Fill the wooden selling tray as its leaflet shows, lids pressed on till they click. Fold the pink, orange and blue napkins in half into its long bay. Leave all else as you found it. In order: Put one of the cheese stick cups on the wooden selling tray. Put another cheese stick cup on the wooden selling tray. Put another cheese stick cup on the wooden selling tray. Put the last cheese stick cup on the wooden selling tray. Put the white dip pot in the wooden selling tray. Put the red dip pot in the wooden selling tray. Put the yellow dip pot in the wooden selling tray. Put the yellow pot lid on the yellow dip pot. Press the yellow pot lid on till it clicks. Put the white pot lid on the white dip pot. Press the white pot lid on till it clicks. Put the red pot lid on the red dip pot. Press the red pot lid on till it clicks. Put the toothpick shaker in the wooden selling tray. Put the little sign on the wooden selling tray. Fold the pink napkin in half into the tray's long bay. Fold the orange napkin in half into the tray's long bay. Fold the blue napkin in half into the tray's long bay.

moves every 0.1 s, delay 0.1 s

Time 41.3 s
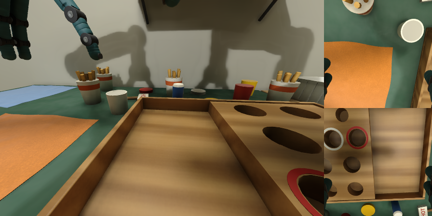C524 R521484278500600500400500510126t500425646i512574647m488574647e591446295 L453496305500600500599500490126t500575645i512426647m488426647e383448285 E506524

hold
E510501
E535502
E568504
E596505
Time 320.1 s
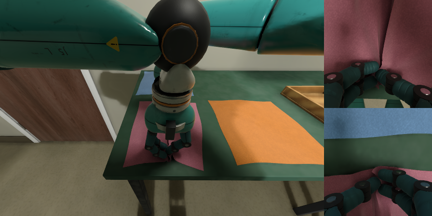C540 R506566337502600499600498496000t500495643i512508645m488507645e552499280 L502566287498600500600502496000t500505642i512493644m488492645e429501279 E500540

R500491500 L500491500
R500489501 L500489500
R500489500 L500489499
R501488500 L500488499
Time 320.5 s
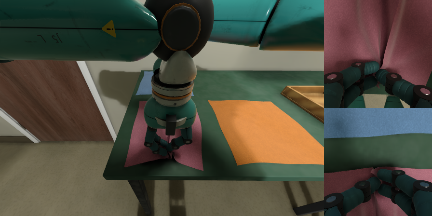C540 R506562337502600499600498496000t500495643i512507645m488506645e553498281 L502562287498600501600502496000t500505642i512493644m488492645e429498280 E500540

R501488500 L500488499
R500488500 L500489500
R500490500 L500490500
R500493501 L500492500
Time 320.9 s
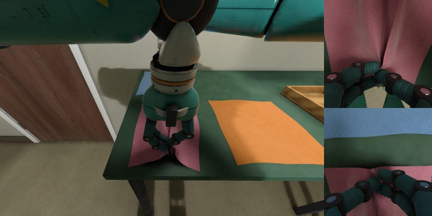C540 R506557337502600499600498496000t500495643i512507645m488506645e555496282 L502557287498600501600502496000t500505642i512494644m488492645e429496281 E500540

R500496500 L500495499
R500498500
hold
hold
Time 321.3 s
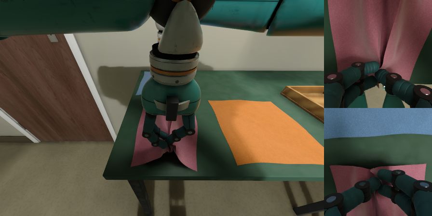C540 R506555337502600499600498496000t500495643i512507645m488506645e555495282 L502555287498600501600502496000t500505642i512493644m488492645e429495282 E500540

hold
R500498500 L500498500
R500495500 L500495500
R500490500 L500490500
R500486500 L500486500
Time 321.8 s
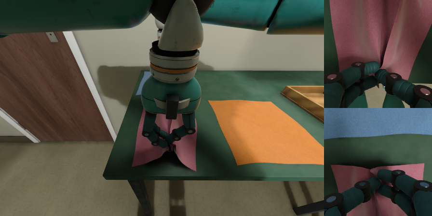C540 R506554337502600499600498496000t500495643i512507645m488506645e555495282 L502554287498600501600502496000t500505642i512493644m488492645e429495282 E500540

R500482500 L500482500
R500479500 L500480499
R500478500 L500479499
R500478500 L499479500
